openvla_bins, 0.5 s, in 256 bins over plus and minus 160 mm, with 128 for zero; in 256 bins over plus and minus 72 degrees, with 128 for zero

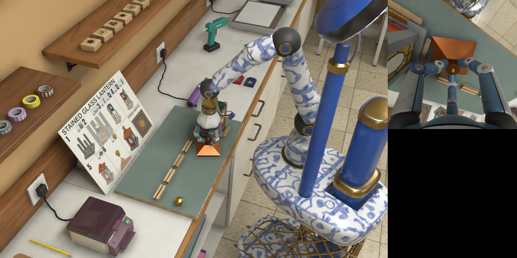R 58 44 1726, 0 76 65, -38 60 -70, 21, tips 0 -17 145, 16 10 146, -17 9 146. Base. Camera 1230, 0 -76 -65

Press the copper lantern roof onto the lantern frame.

128 88 94 128 128 128 34 128 131 126 126 126 124 131 127 124 128 128 128
